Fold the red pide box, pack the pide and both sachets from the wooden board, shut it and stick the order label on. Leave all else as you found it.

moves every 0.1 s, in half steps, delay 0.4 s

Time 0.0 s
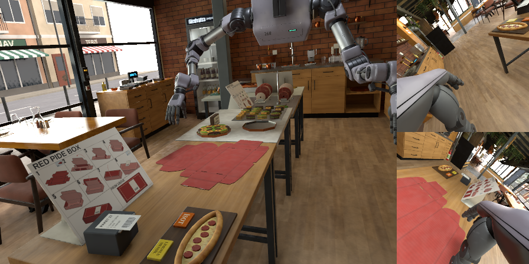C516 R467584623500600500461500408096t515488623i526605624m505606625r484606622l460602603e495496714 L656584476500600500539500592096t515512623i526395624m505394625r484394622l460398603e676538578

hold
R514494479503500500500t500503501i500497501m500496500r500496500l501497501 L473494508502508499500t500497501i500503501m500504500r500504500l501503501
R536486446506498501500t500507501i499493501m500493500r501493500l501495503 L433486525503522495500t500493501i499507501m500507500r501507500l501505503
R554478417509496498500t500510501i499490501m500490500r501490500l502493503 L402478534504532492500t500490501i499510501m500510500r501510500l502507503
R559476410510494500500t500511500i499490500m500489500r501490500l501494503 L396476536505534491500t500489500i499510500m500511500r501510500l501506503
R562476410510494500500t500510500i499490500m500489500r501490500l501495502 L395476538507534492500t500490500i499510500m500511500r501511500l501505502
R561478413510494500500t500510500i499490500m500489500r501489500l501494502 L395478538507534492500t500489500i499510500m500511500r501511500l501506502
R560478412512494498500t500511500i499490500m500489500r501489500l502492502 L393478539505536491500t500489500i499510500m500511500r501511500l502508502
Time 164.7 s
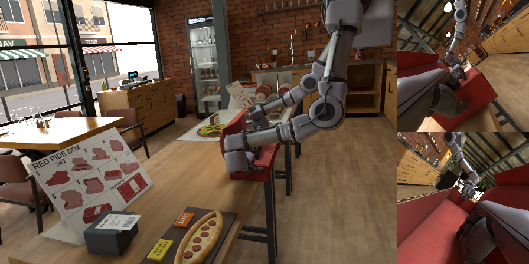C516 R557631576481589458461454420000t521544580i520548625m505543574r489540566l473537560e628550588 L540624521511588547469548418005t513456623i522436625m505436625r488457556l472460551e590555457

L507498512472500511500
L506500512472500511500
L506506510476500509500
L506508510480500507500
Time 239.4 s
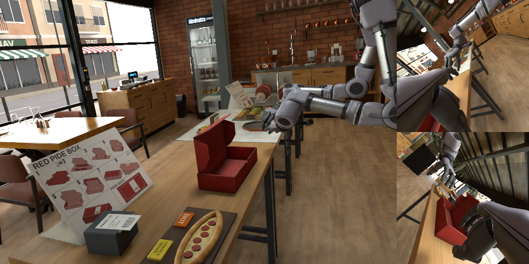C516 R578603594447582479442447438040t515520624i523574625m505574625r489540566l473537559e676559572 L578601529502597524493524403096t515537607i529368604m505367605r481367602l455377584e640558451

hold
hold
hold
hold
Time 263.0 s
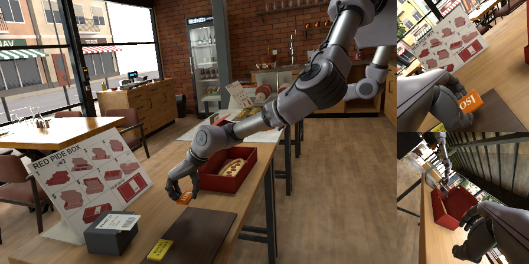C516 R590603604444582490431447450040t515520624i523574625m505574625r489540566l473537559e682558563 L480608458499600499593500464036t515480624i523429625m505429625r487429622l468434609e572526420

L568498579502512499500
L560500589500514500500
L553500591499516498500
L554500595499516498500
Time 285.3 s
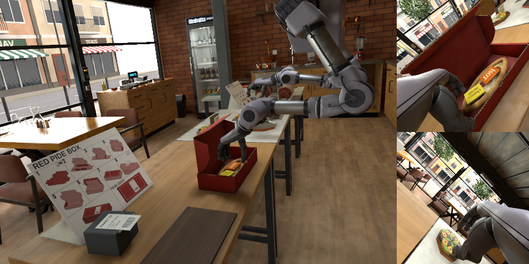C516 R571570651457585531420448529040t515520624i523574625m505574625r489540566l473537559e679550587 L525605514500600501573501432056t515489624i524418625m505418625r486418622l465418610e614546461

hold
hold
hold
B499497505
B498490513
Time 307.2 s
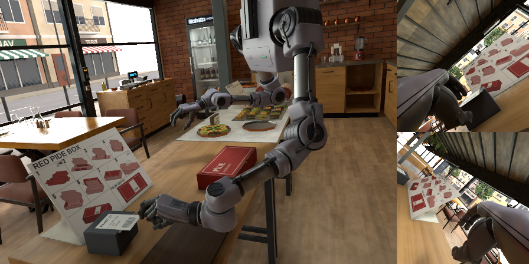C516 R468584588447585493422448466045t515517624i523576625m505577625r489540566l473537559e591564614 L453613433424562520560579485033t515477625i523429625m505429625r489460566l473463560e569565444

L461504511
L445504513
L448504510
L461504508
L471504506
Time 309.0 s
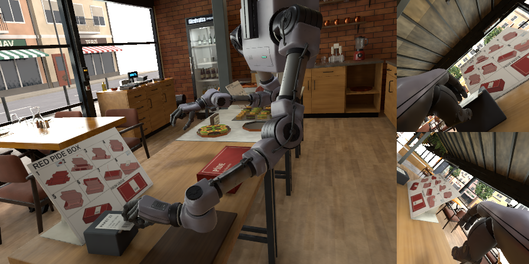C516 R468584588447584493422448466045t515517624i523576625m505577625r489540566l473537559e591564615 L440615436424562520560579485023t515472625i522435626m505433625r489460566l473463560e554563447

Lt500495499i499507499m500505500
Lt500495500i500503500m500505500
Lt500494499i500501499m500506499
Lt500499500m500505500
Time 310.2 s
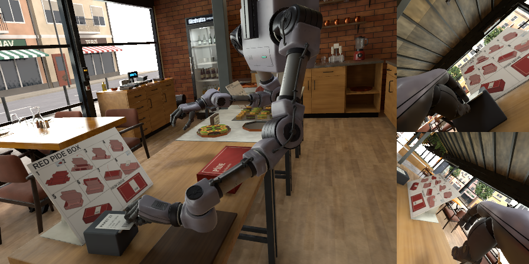C516 R468584588447584493422448466045t515517624i523576625m505577625r489540566l473537559e591564615 L440614436424561520560579485002t515462625i521446626m505444625r489460564l473463558e554563447

L500502500
L503494500
L506482500t500493498r500499499l500499499
L511470497i499508497
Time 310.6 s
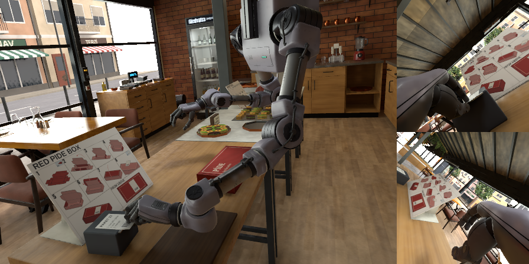C516 R468584588447584493422448466045t515517624i523576625m505577625r489540566l473537559e591564615 L440614436424561520560579485001t515461625i521446626m505444625r489460561l473463555e554563447

R503500500 L518460495
L521450495i500505498r500499499l500499499
L517444496
L514436496
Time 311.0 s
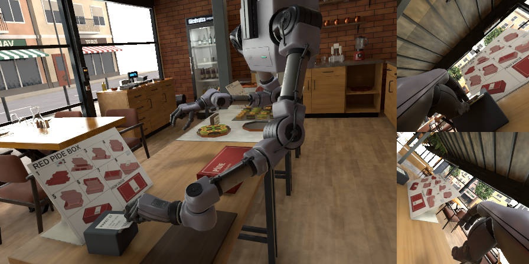C516 R468584588447584493422448466045t515517624i523576625m505577625r489540566l473537559e591564615 L440612436424561520560579485000t515459624i521446626m505446624r488459559l473462554e556564447

L511432497
L510426498
L506430500
L503450500
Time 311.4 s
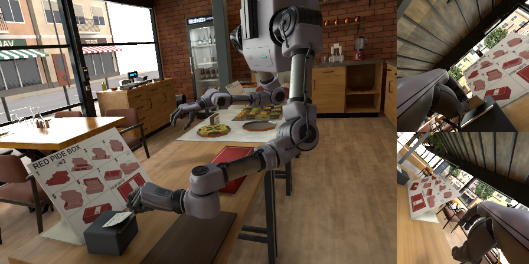C516 R468584588447584493422448466045t515517624i523576625m505577625r489540566l473537559e591563615 L444603435424562520560578485000t514459624i521448625m505446624r488458557l473461553e566566446

hold
hold
L499500501500500503500
hold
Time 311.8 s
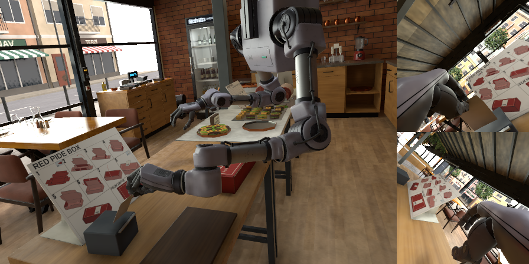C516 R468584588447584493422448466045t515517624i523576625m505577625r489540566l473537559e591563615 L446588435424562520560578485000t514459624i521448625m505446624r488458557l473461552e573566444

Lt502495498m500501500l500499500
B499499500
B496496500
B490490499
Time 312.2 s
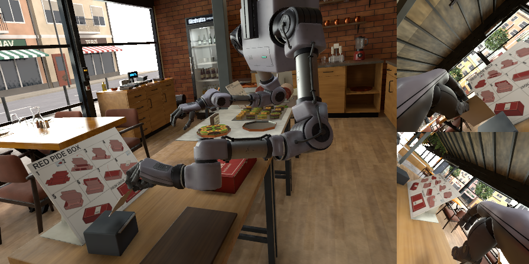C516 R468584588447584493422448466045t515517624i523576625m505577625r489540566l473537559e591564615 L446586435424562520560579485000t514459624i521448625m505446624r488458557l473461552e573566444

B482482498
B473473498
B466467498
B460461497
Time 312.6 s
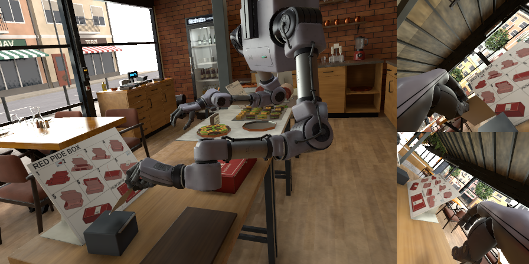C516 R468584588447584493422448466045t515517624i523576625m505577625r489540566l473537559e592564615 L446586435423561519559579485000t515460624i521448625m505446625r488458557l472460552e574566444

B456457496
B453454496
B450451496
B450450496
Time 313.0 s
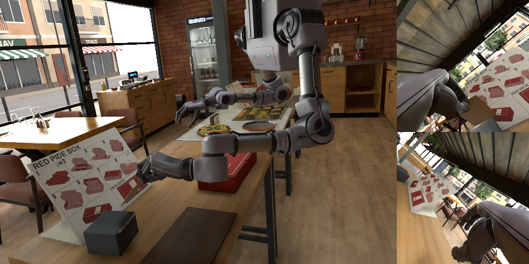C516 R476584600447584493421448467045t515517624i523576625m505577625r489540566l473537559e599564627 L453586448423561520559579485000t515460624i521448625m505446625r488458557l472460552e580565456

B450451496
B451452496
B454455496
B459459496
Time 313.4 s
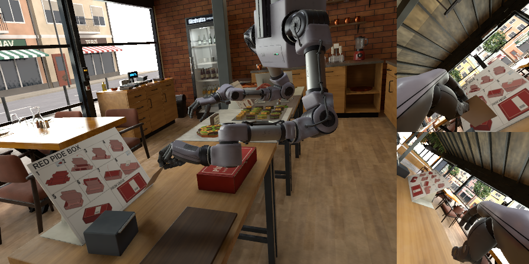C516 R491584625447584494421448468045t515517624i523576625m505577625r489540566l473537559e614564650 L466586472424561521559579484000t515460624i521448625m505446625r488458557l472460552e593566479

B465465497
B471471498
B478478498
B485485499
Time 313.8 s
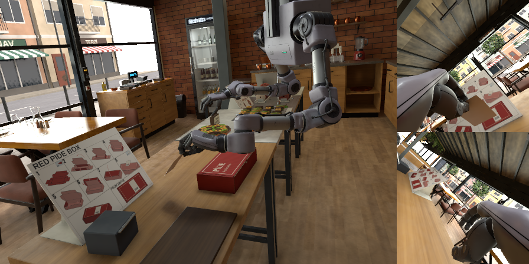C516 R507584650447585495421448468045t515517624i523576625m505577625r489540566l473537559e630564673 L480586498424561522559579484000t515460624i521448625m505446625r488458557l472460552e608566503

B493493499
L498498496
hold
hold
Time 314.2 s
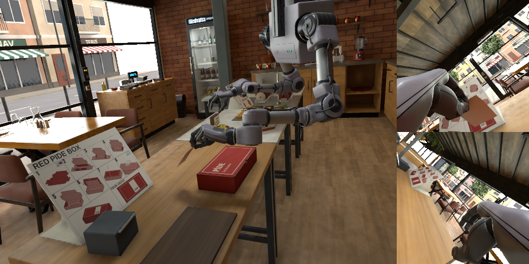C516 R517584666447585495420448469045t515517624i523576625m505577625r489540566l473537559e641563688 L489586514424561522559579483000t515460624i521448625m505446625r488458557l472460552e617566518

hold
hold
hold
L531500526500504500500
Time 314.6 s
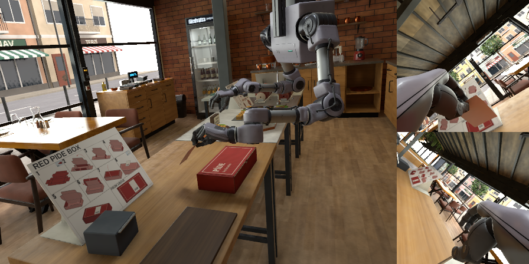C516 R518584668447584495420448469045t515517624i523576625m505577625r489540566l473537559e642563690 L490586516424561522559579483000t515460624i521448625m505446625r488458557l472460552e618565520

L563502552500508500500
L582506568500510500500
L579504568500512500500
L576502565500512500500
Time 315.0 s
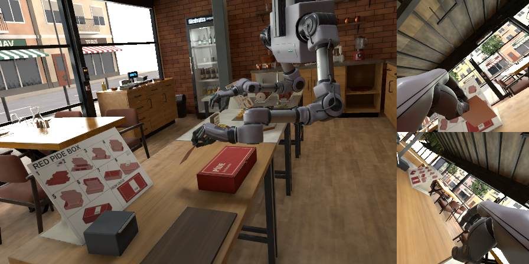C516 R518584668447584495420448469045t515517624i523576625m505577625r489540566l473537559e642564690 L490586516424561522559579483000t515460624i521448625m505446625r488458557l472460552e618565520

L574502564500512500500
L577502567500512500500
L573502563500512500500
L546502538
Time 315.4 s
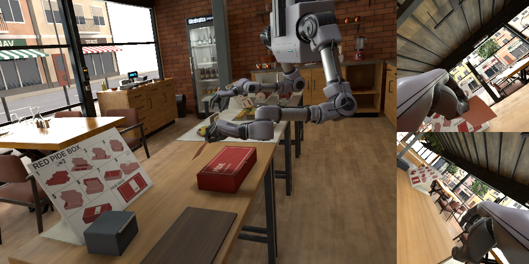C516 R518584668447585495420448469045t515517624i523576625m505577625r489540566l473537559e642563691 L505586528426561527558579479000t515460624i521448625m505446625r488458557l472460552e633567522

L518500515
hold
Lt500495499i500505499
hold
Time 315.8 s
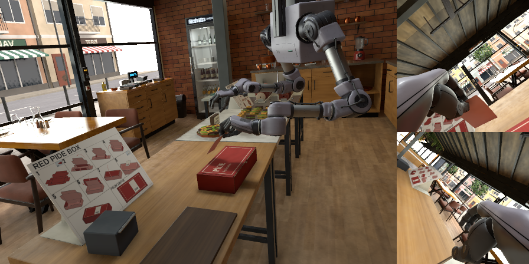C516 R518584668447585495420448469045t515517624i523576625m505577625r489540566l473537559e642563691 L520587542428561532556579475000t515460624i521448625m505446625r488458557l472460552e647566525

hold
hold
L498502499
hold
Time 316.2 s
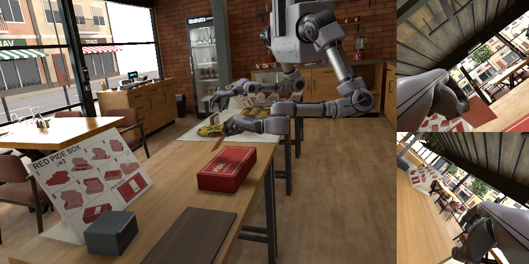C516 R518584668447584495420448469045t515517624i523576625m505577625r489540566l473537559e642564690 L522587544428561533555579474000t515460624i521449625m505446625r488458557l472460552e649565525

hold
hold
L500520500
L502540501
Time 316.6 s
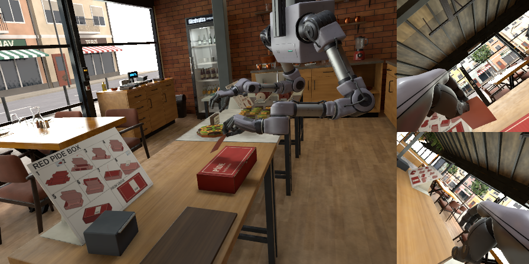C516 R518584668447584495420448469045t515517624i523576625m505577625r489540566l473537559e642564690 L522587543428561533556579474000t515460624i521449625m505446625r488458557l472460552e649565525

L504542501
L507532498
L515526492
L522524489
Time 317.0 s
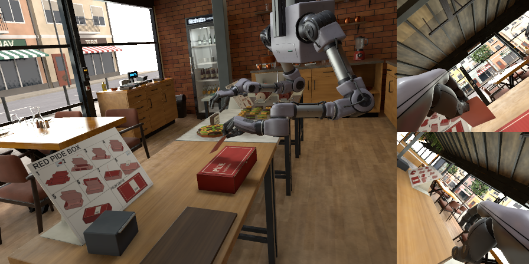C516 R518584668447584495420448469045t515517624i523576625m505577625r489540566l473537559e642564690 L522590543428561533556579474000t515460624i521449625m505446625r488458557l472460552e649565526

L523526488
L522526489
L520526491
L520528491
